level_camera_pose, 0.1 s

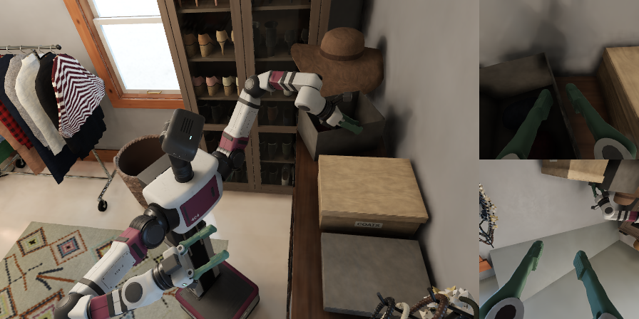R -112 634 355, 87 -30 39, -44 -13 89, 54. L 343 697 814, 82 57 -6, 3 -14 -99, 25. Camera 2193, -6 71 70, 100 9 0
R472659339587470539456487589054 L586674454582557494503486401025

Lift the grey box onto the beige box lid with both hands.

R474656336587466535456476586054 L585672454584554495502486401028
